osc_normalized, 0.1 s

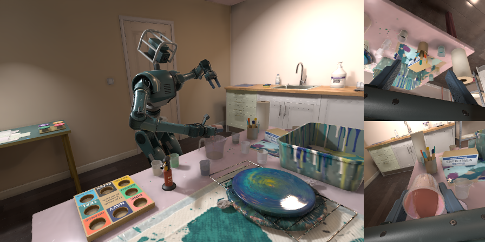R 494 -153 167, 42 88 -21, 90 -43 -1, 55. L 408 246 389, 49 -13 -86, 26 97 0, 87. Base. Camera 742 -1252 539, -39 88 -26, 92 38 -7

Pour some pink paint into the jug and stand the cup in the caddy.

[0.000, 0.000, 0.000, 0.000, 0.000, 0.000, 0.12, 0.000, 0.000, 0.000, 0.000, 0.000, 0.000, -0.58, 0.000, 0.000, 0.000]
